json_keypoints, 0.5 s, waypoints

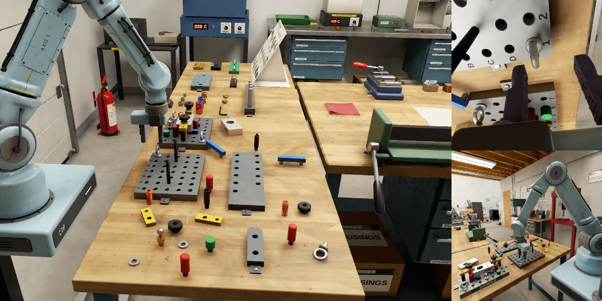R 364 290 73, 1 -1 -100, -100 -1 -1, 43. Base. Camera 617 -812 600, -4 89 -45, 100 5 2
{"arm": {"points": [362.8, 290.9, 192.8, 395.5, 290.1, 73.1, 332.6, 289.2, 72.5]}, "base": [0.0, 0.0, 0.000]}

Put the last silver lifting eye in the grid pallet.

{"arm": {"points": [427.4, 230.7, 246.0, 458.7, 242.6, 126.6, 407.7, 205.7, 126.1]}, "base": [0.0, -0.1, 0.000]}
